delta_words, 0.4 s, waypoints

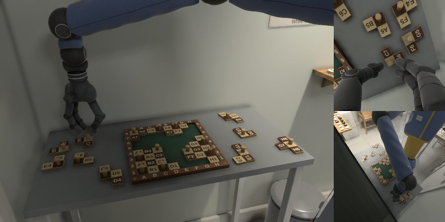R -294 455 787, -1 100 0, -96 0 29, 28, tips 0 -26 176, 15 25 178, -15 24 178. Camera 514, -1 45 89, 100 2 0

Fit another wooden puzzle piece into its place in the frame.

R right 1 down 3 away 1 close 2t500502500i500498500m500498500
